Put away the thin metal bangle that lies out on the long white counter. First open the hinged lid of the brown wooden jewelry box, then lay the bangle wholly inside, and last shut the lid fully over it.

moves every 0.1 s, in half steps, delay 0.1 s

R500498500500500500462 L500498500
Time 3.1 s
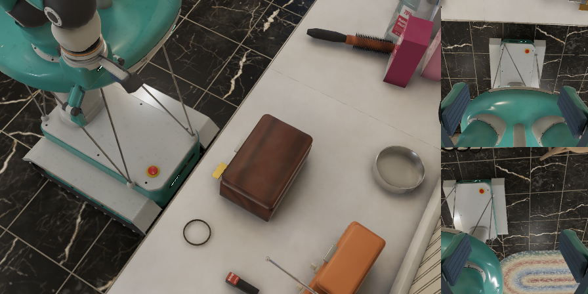C559 R452687385500600500448500414096e394616427 L517671455500600500448500414096e489619520

R511502505498500499500
R532510512497500497500
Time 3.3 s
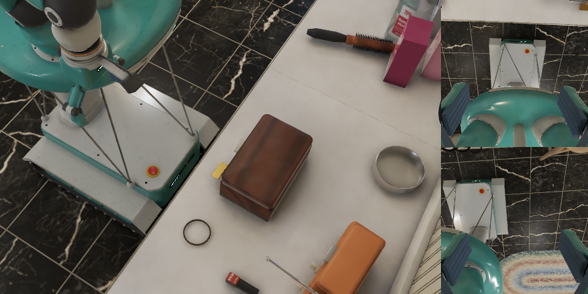C559 R453687386500600500448500415091e395616427 L517671455500600500448500414096e489619520

R559520521496500494500
R580530528495500491500
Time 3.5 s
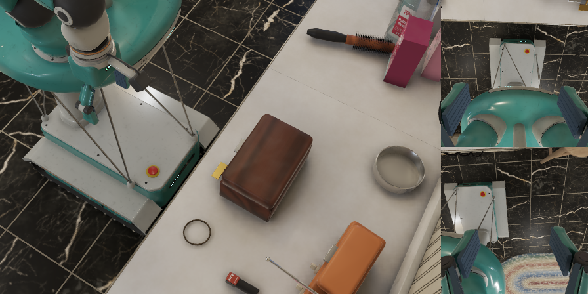C559 R459690388502600498448500415066e397616425 L517671455500600500448500414096e489619520

R591538530496500489500
R593544531496500489500
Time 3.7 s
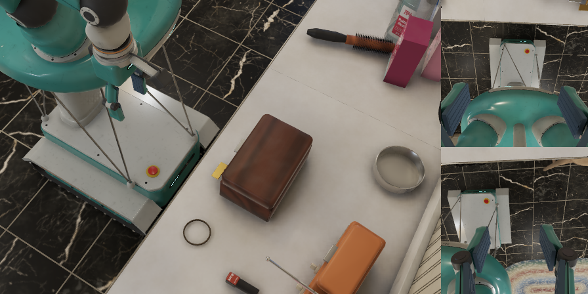C559 R469694391506600496448500415058e403617423 L518671455500600500448500414096e489619520

R591548532494502489500
R589552531494502489500
